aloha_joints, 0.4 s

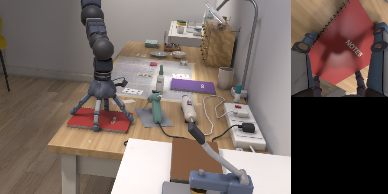R joints 97 30 54 -1 -83 24, -54 -455 763, 0 0 -100, -49 -87 0, 149, tips 0 -82 147, 107 0 136, 0 82 147, -108 0 135. Torso joints 509. Base. Camera -374 -1506 1281, 39 85 -36, 92 -39 7
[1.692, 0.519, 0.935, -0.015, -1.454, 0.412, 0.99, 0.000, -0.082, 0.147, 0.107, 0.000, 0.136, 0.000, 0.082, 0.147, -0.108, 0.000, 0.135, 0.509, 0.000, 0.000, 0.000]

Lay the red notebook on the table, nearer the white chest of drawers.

[1.688, 0.516, 0.935, 0.001, -1.449, 0.398, 1.00, 0.000, -0.083, 0.147, 0.106, 0.000, 0.136, 0.000, 0.084, 0.146, -0.107, 0.000, 0.135, 0.509, 0.000, 0.000, 0.000]
